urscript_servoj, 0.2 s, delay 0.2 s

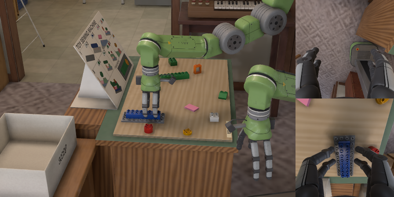R joints -12 23 37 40 136 125 72, 606 -82 52, 0 0 -100, 24 97 0, 51, tips 19 -33 147, 18 34 146, -18 33 147, -18 -33 147. L joints 27 -40 80 74 64 -153 128, 370 342 99, 0 0 -100, 0 -100 0, 126, tips 18 74 147, 18 -74 147, -18 -74 147, -18 74 147. Torso joints 704. Base. Camera 807 1366 891, -11 -87 -48, -99 14 -2
servoj([-0.2156, 0.4082, 0.6490, 0.6971, 2.3710, 2.1885, 1.2563]) # right
rq_move(152) # right
set_thumb([0.019, -0.033, 0.147]) # right
set_index([0.018, 0.034, 0.146]) # right
set_middle([-0.018, 0.033, 0.147]) # right
set_ring([-0.018, -0.033, 0.147]) # right
servoj([0.4640, -0.6898, 1.3977, 1.2962, 1.1246, -2.6729, 2.2307]) # left
rq_move(0) # left
set_thumb([0.018, 0.074, 0.147]) # left
set_index([0.018, -0.074, 0.147]) # left
set_middle([-0.018, -0.074, 0.147]) # left
set_ring([-0.018, 0.074, 0.147]) # left
set_torso([0.704])
set_base([0.000, 0.000, 0.0000])

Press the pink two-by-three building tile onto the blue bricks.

servoj([-0.2145, 0.3944, 0.6906, 0.7043, 2.3443, 2.2348, 1.2266]) # right
rq_move(153) # right
servoj([0.4638, -0.6884, 1.3965, 1.2957, 1.1240, -2.6723, 2.2304]) # left
set_base([0.000, 0.000, 0.0001])
